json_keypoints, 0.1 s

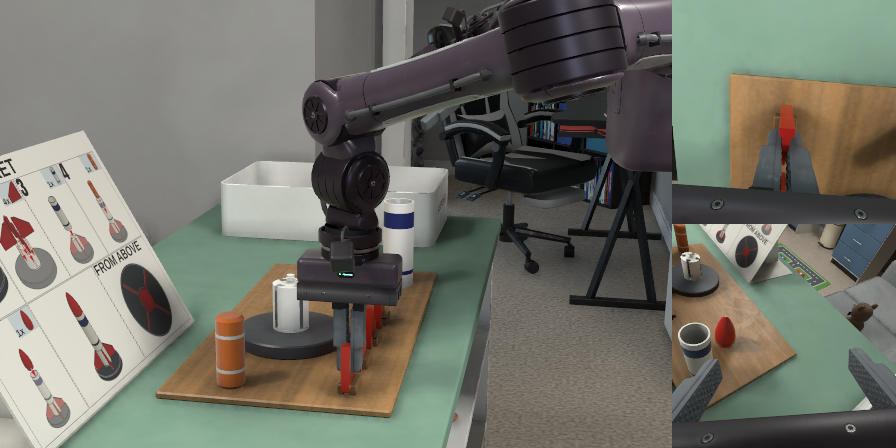R 443 -268 263, 64 56 -52, 76 -57 32, 110. L 433 308 46, 0 0 -100, 100 -2 0, 4. Camera 261 1340 459, 17 -96 -24, -98 -18 0
{"right": {"points": [365.9, -335.4, 325.2, 393.7, -230.6, 242.3, 492.2, -304.6, 283.6]}, "left": {"points": [433.2, 307.8, 166.5, 445.2, 308.0, 46.5, 421.1, 308.5, 46.5]}}

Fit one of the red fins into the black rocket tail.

{"right": {"points": [365.4, -335.0, 325.5, 393.3, -230.3, 242.6, 491.8, -304.3, 284.0]}, "left": {"points": [436.1, 302.2, 199.1, 446.1, 301.1, 79.1, 426.3, 304.0, 79.1]}}
